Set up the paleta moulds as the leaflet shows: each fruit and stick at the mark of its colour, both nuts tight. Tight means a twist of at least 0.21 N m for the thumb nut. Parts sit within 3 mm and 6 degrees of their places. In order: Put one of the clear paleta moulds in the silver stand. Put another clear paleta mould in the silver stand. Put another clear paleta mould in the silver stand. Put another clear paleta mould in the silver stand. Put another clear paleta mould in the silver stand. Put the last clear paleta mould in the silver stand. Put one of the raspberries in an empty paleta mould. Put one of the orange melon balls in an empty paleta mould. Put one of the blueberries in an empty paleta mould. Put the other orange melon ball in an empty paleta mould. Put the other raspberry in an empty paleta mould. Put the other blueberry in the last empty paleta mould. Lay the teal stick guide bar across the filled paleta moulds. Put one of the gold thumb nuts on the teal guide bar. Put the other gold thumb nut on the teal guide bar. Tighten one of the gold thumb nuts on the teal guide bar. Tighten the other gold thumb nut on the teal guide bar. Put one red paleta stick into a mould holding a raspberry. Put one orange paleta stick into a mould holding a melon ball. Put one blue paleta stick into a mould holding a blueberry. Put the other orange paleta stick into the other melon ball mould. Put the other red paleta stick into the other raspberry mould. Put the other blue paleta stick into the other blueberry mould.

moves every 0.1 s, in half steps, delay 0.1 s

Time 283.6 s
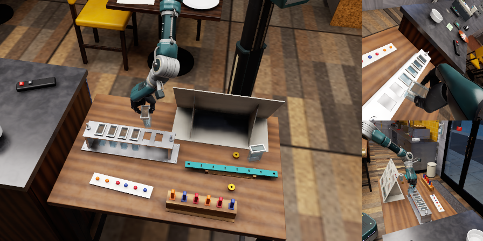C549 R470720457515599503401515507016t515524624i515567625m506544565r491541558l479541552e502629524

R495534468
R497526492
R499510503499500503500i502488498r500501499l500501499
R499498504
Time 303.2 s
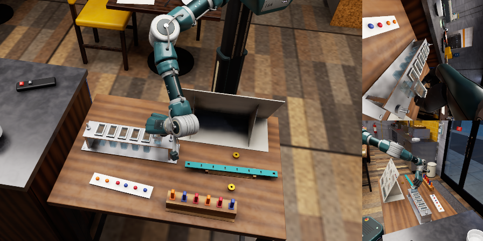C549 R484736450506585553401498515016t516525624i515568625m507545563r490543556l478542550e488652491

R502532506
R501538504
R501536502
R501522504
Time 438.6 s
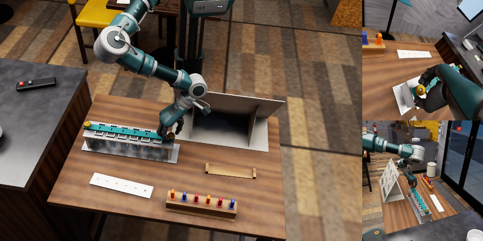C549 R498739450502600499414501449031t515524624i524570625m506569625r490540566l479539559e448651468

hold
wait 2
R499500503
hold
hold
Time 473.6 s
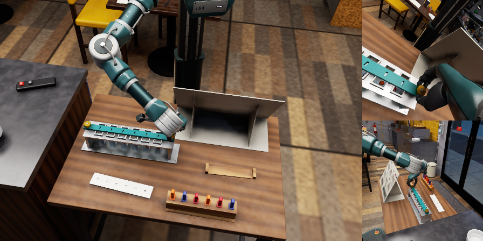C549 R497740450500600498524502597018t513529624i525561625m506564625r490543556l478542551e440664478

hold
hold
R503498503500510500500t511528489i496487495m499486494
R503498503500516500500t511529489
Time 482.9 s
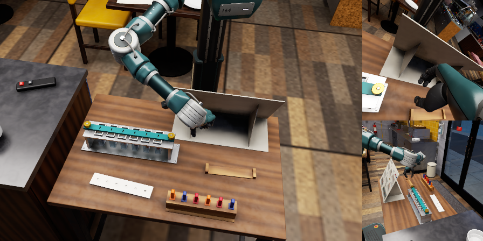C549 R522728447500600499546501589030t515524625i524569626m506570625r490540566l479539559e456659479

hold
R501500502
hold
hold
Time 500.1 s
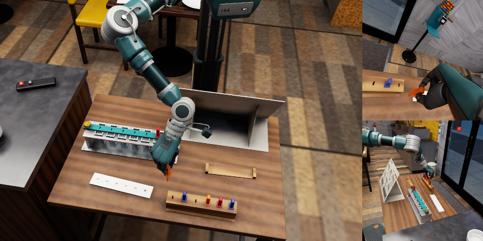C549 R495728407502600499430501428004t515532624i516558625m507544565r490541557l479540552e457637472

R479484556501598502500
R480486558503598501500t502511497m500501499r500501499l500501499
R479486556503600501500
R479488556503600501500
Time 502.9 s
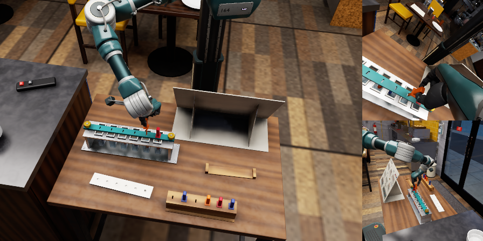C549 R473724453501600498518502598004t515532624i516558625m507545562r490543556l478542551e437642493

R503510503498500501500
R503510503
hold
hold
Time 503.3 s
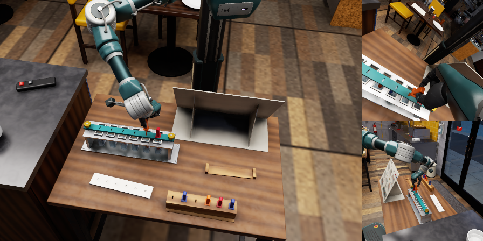C549 R473726453501600497518503598004t515532624i516558625m507545562r490543556l478542551e438643493

hold
R501516502
R501536502
R501544502
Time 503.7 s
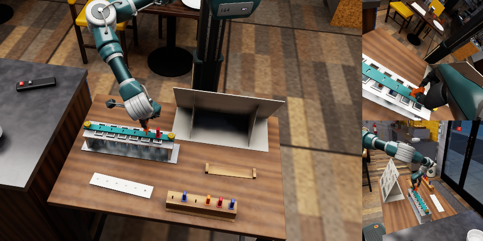C549 R473729453501600497518503598004t515532624i516558625m507545562r490543556l478542551e438643493

R503538503
R503522503
R501508504
hold
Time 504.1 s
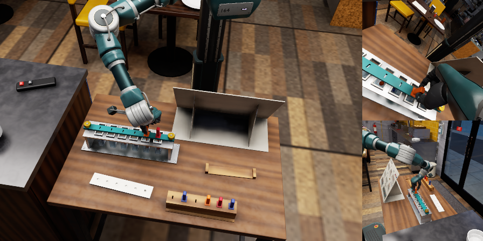C549 R473735453501600497518502598004t516532624i516559625m507545562r490543556l478542551e440646491

hold
Rt501506499i501495499
R501498502500498500500t500501500i500499500
Rt500499500i500501500
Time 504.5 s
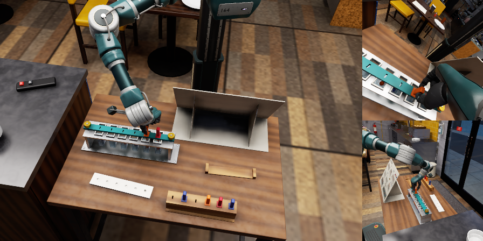C549 R473735453501600497518502598005t516532625i516559626m507545562r490543556l478542551e440646491

R503494501t500498500i500501500
R503474503t500498500i500502500
R504452501500498500500t500497500i499502500
R512442485500486500500t500492500i499509500m500499504r500500503l500499503
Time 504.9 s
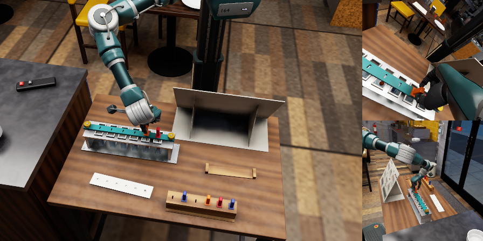C549 R473732453501600497517502599008t515530625i516561626m507545562r490543556l478542551e439646491

R522446467500468500500t500492500i499510500r500499504e522484467
R535466449500442500500m500499508r500497504l501498506e545492442
R538484440501422502500i500504500m500500505r500498505l500499504e558498435
R540498439501408502500m500500506r500499505l500500503e564502435
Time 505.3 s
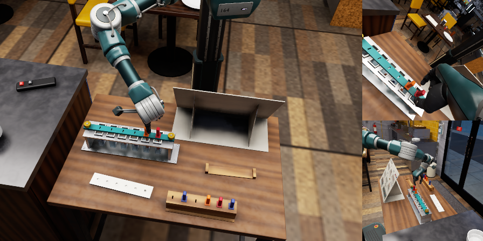C549 R478724445502600497488503599020t515522625i515571626m507544569r490540561l478540555e443642486

R538504444499404503500m500500502r500501503l500500502
R536508447499402503500m500500502r500500502
R535510448499402503500m499500502r500500502l501500501
R536512445498402501500l501500501
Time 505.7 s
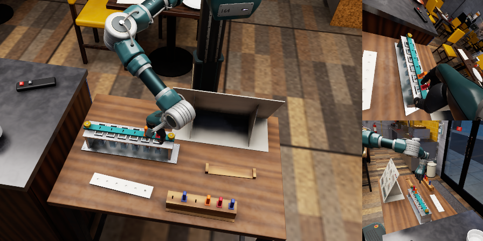C549 R485725433502600499429502570022t515521625i515572626m507544573r490540565l478540558e455643474

R534514446498402501500m500500501
R535514448498400501500l500499501
R536516447498400501500
R536516447498402501500e510488492
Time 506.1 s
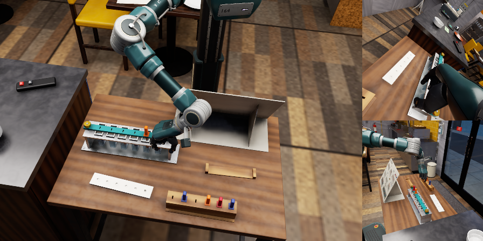C549 R493728420502600499400502499022t515521625i515573626m506543574r490540566l479539559e462642469

R536518447498402501500e503488497
R534518446498402501500e496490501
R535520448497400499500e489494506
R535520448497400499500
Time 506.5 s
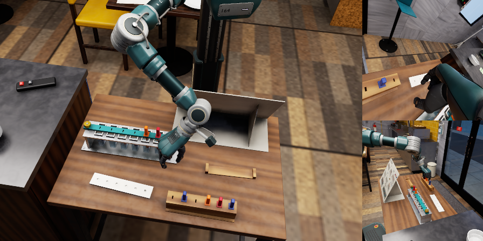C549 R500731409501600499423500436022t515521625i515573626m506543574r490540566l478539560e463639469

R535522448499402498500
R537526442499412498500
R539530437497424499500
R535534448497450499500
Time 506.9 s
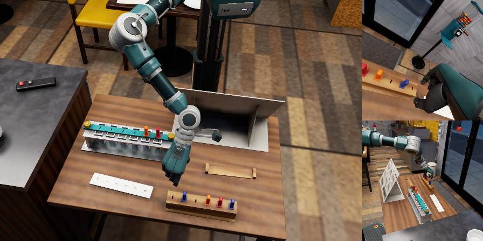C549 R507736398501600500469500405022t515521625i515573626m506543574r490540566l478539560e462639469

R525532464497476499500
R514522485499492498500
hold
hold
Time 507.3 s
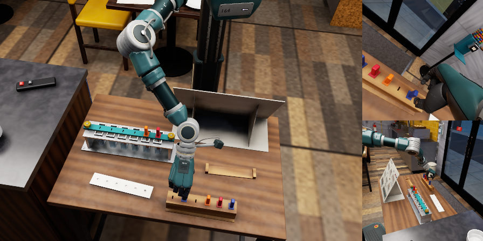C549 R511741391501600499486500401022t515521625i515573626m506543574r490540566l478539560e468643466

hold
R501516504t500503500i500496500
R501532504t500506500i500494500
R503540503i500494500
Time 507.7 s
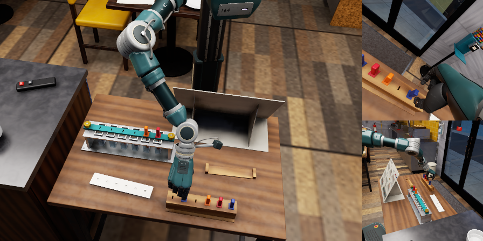C549 R511745392501600499486500401017t515524625i515569626m506543574r490540566l478539560e469645466

R503534503t500505500i500494500
R503520503t500505500i500494500
Ri500493500
Rt500504500i501493500
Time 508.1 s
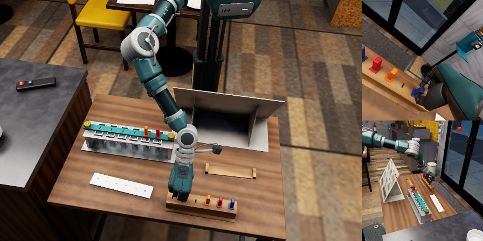C549 R511749392502600499486500401008t515530625i515563626m506543574r490540566l478539560e471649466

Rt500505500i501493500
Rt500501499i501497499
Rt500505498i501494497r500500499
Rt500510497i501490496m500500497r500500497l501500498
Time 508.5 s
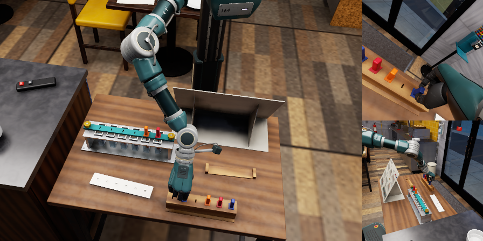C549 R511749392502600499486499401005t515530625i516559626m506543574r490540566l478539560e471649466

R501496504t501513496i502488496
R501476504m500500497r500500497l501501497
R501450502m500500497r500500497
R499424504499502498500m500500497r500500497l501500497e479450501
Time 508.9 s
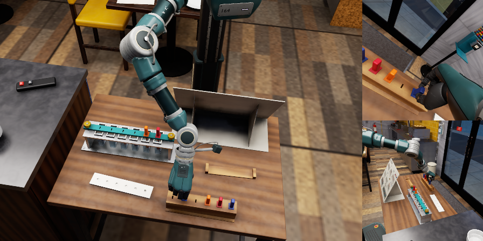C549 R511745392501600499486499401004t515532624i517558626m507544570r490540562l479540556e469646466

R497414510499506498500m500500497r500500497l500500498
R484416527500524500500
R472432546500548500500t502511497i501488496m500500497r500501497l500500498
R463450558502570499500
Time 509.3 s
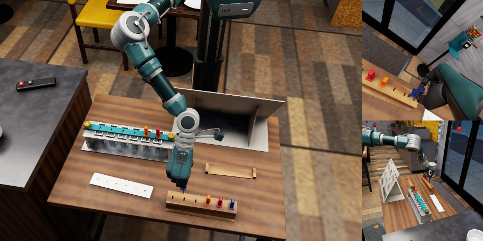C549 R508729396502600498470499405004t515532624i517558626m507544567r490540559l479540554e462636469

R459466559502586499500m500500497r500501498l500501498
R459476559503594501500
R461482558503596501500m500501498r499501499l500501499
R462486560503596501500e514504491
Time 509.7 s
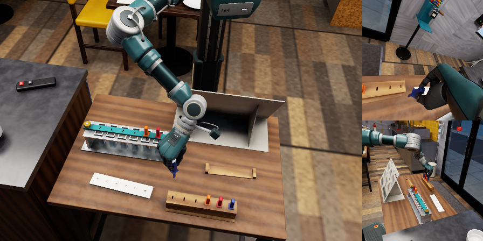C549 R499723408503600498420501440004t516532624i516558626m507544564r490541557l478541552e461635470

R460488561503598501500
R460490561503598501500r500501499l500501499
R460492561502598499500
R457494560502598499500
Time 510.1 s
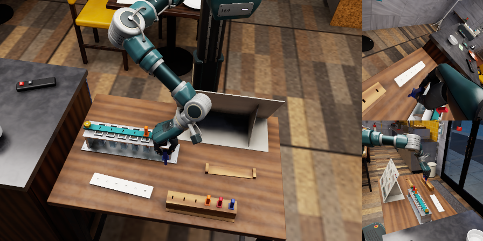C549 R491721418502600498400502495004t516532624i516558626m507545563r490542556l478541551e461636470

R457494560503598501500
R458496561503598501500
R460496561502598499500
R458496561500598500500e462506530
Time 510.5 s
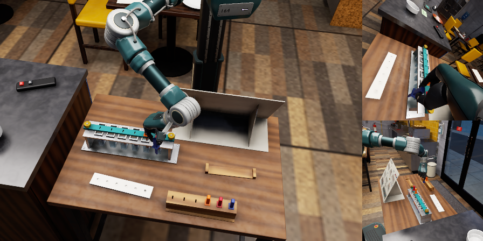C549 R482720429502600498419503559004t516532624i516558626m507545563r490542556l478542551e457639473

R458496561500596500500
R458496561502596499500
R457498564502596499500
R452502570502586499500
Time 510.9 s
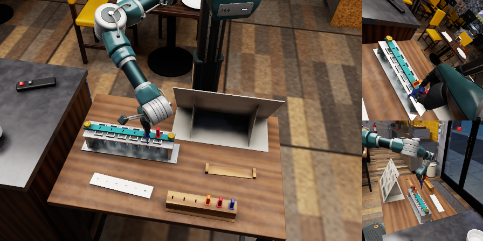C549 R473720441501600498474502597004t516532624i516558626m507545563r490542556l478542551e447640481

R451506572499570498500
R458512561499544498500
R471516544500520500500
R488512521
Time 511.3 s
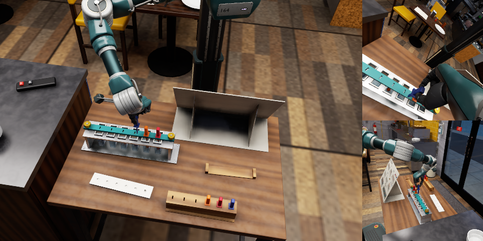C549 R463722455501600498518502598004t516532624i516558626m507545563r490542556l478542551e434639497

R498504507
hold
hold
hold
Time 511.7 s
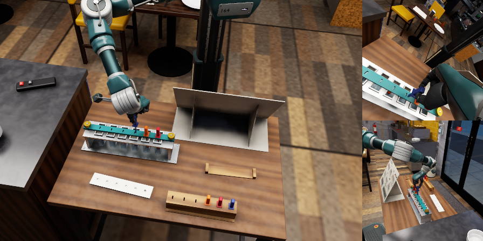C549 R462723455501600498517502598004t516532624i516558626m507545563r490542556l478542551e434639498

hold
hold
R499500503502502499500
R494500502504502501500
R493502505504500501500
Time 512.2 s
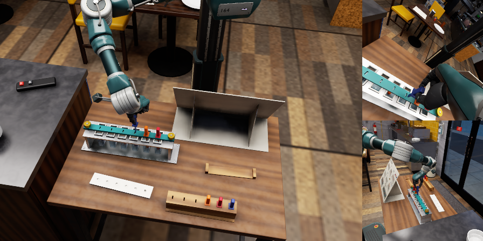C549 R462723455501600499518501598004t516532624i516558626m507545563r490542556l478542551e434640497

R497504503
R501506504
R503506501
R503504501
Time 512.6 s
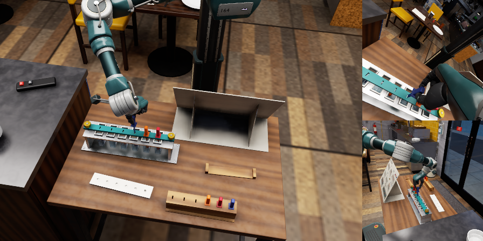C549 R461724455501600501518499598004t516532624i516558626m507545563r490542556l478542551e435640497

R501504502
R501506504
R501508504
R503508503
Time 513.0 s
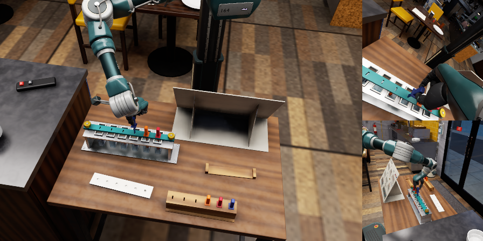C549 R461726455501600500518499598004t516532624i516558626m507545563r490542556l478542551e435641496

hold
hold
R501500502
hold
hold
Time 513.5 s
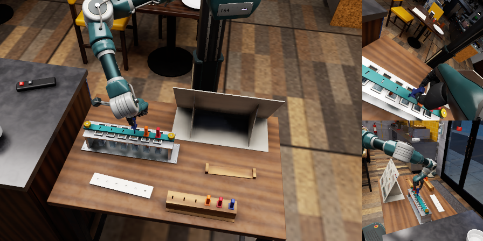C549 R461727455501600500518499598004t516532624i516558626m507545563r490542556l478542551e435641496

R501516504
R503534503
R503544503
R503538501
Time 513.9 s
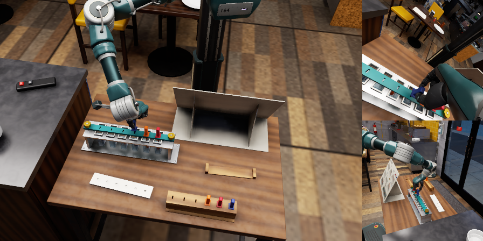C549 R461732455501600501518499598004t516532624i516558626m507545563r490542556l478542551e437643494

R501522504
R501508504
hold
hold
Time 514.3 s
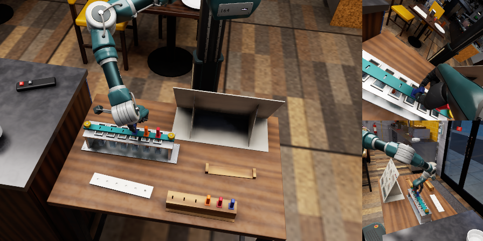C549 R461736455501600501518499598004t516532624i516558626m507545563r490542556l478542551e437644494

Rt501508498i501491497r500501500
Rt500503499i500497499r500501500
Rt500499500i500501500r500499500
R503494501t500499500i500501500r500499500
R503476503t500498500i500502500
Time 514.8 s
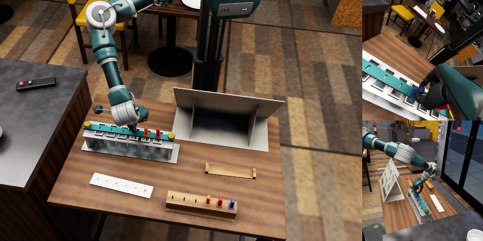C549 R461736455501600500518499598006t515531624i516559626m507545563r490543556l478542551e437644494

R504456501500498500500t500498500i500502500e493480505
R514444491500492500500t500495500i499507500m500500502r500500501l500499501
R529446475500482500500t500490500i499512500m500499505r500498503
R552462454500458500500t500493500m500499504r500499506l501498505
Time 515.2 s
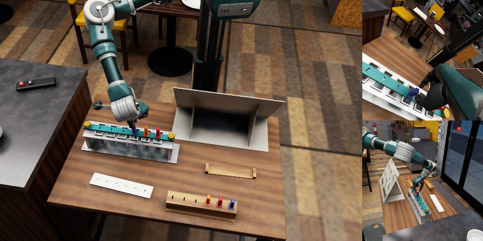C549 R463727454501600500514500599013t515527624i515564626m507545564r490542557l478541551e437641493

R567480438500434500500m500498505l501499504
R571494437500418500500m500500506r500500503l501498504
R566500441498410501500r500500502l500500504
R562504446498408501500m500500502r500500502
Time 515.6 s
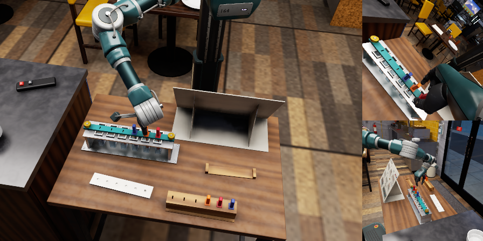C549 R476724442501600500468500595022t515521624i515573626m507543572r490541562l479539556e450642479

R560506449498406501500m499500502r500500502l500500502e562496448
R560510447498406501500r500500502e562496453
R561512445498408501500r500500502l501500501e556496461
R561514445498408501500e550498468
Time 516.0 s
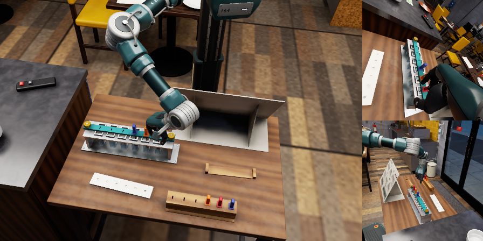C549 R486725432500600500421501561022t515521624i515573626m506543574r490540565l478539559e459641471

R562512446497408499500
R560514447497408499500
R558514448499408498500
R560516447500406500500
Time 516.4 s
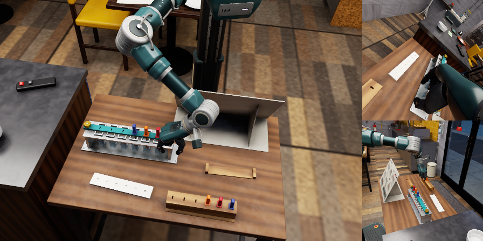C549 R499728420501600499400501501022t515521624i515573626m506543574r490541566l479539560e468640466

R559516445497406499500
R560516447497406499500
R559516445499408498500
R561518445499408498500e513496493
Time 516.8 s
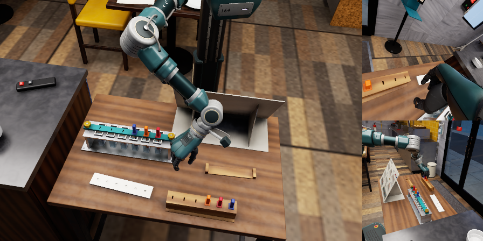C549 R512732408501600499426500433022t515521624i515573626m506543574r490541566l479539560e472639464

R564522441499410498500
R567526438499424498500
R565530439499444498500
R551530452499468496500
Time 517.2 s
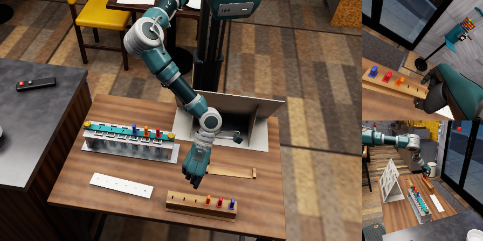C549 R526737395501600500475500403022t515521624i515573626m506543574r490541566l479539560e479641461

R534526469497486497500
R514518486
R506506498
hold
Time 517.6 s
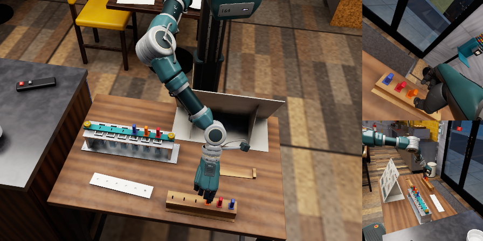C549 R532741389501600499486500401022t515521624i515573626m506543574r490541566l479539560e484644460

hold
R501516502t500502500i500495499
R503532501t500505500i500493499
R503540503i500494500
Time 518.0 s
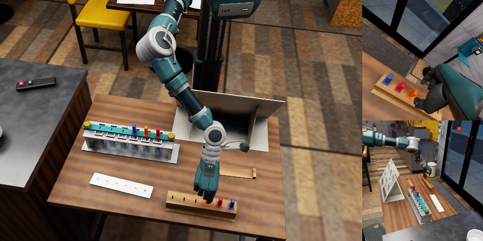C549 R532743389502600499485499401020t515522624i515570625m506543574r490541566l479539560e485647460

R501534502500500500500t500504500i500496500
R499520503t500504500i500496500
Ri500495500
Rt499504500i500495500
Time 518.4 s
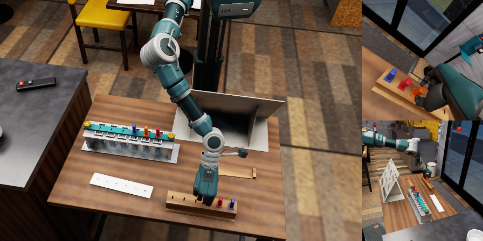C549 R532749389502600499485500401012t515527624i515565625m506543574r490541566l479539560e487650461

Rt499504500i500495500
Rt500504500i501495500
Rt500504500i500495500
Rt500501499i500498499
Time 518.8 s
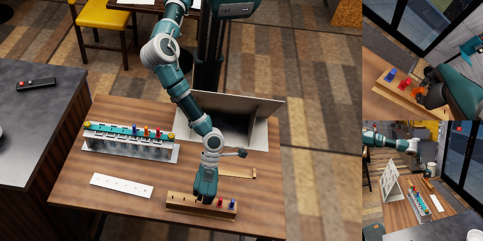C549 R532749389502600499485500401005t515531624i516560626m506543574r490541566l479539560e486650461

R503496503t501506498i501494497m500500498r500500499l500500499
R501476504t501510497i502490496m500500497r500500497l500500497
R501452504t501512497
R501434502m500500497r500500497l501500497
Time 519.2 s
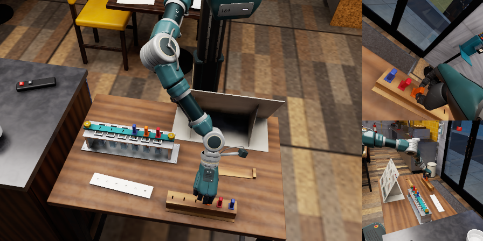C549 R532746389502600499485499401004t515531624i516558625m506544572r490541564l479539558e485647460

R498430505m500500497r500500497l501501497
R483436519500506500500t501510497i501490497m500500497
R464446536503518501500m500500497r500500497l500500498
R439452555503542501500m500500497l500500498e452464515
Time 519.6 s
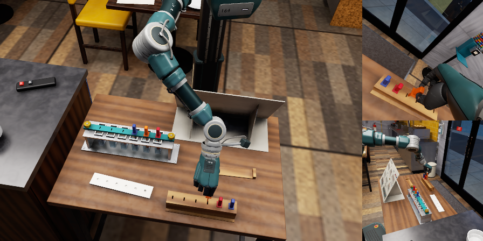C549 R529733391502600499482499402004t515532624i516558625m506544569r490541561l479540555e477639462

R426454566500564500500m500500497r500501497l500500498e450468520
R423458572500582500500e460476518
R427464568502592499500t502510497m500500497l500501498
R430470565503596501500r499501498
